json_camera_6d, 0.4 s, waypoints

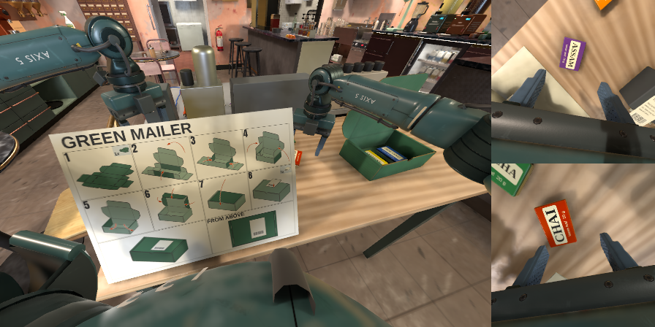R 192 -51 542, -2 73 68, 92 28 -28, 78. L -250 -76 440, -1 74 68, 59 -55 60, 79. Base. Head 11 43. Camera 409, 0 -73 -68
{"right": {"position": [0.192, -0.051, 0.542], "rotation": [0.398, -0.618, 0.678, 0.917, 0.282, -0.281], "gripper": 0.078}, "left": {"position": [-0.250, -0.076, 0.440], "rotation": [-0.810, -0.400, 0.428, 0.586, -0.545, 0.599], "gripper": 0.079}, "base": [0.000, 0.000, 0.000], "head": [0.200, 0.750]}

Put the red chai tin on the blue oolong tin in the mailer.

{"right": {"position": [0.179, -0.061, 0.569], "rotation": [0.393, -0.625, 0.675, 0.919, 0.282, -0.274], "gripper": 0.078}, "left": {"position": [-0.250, -0.008, 0.502], "rotation": [-0.810, -0.399, 0.429, 0.586, -0.545, 0.599], "gripper": 0.079}, "base": [0.000, 0.000, 0.000], "head": [0.199, 0.750]}
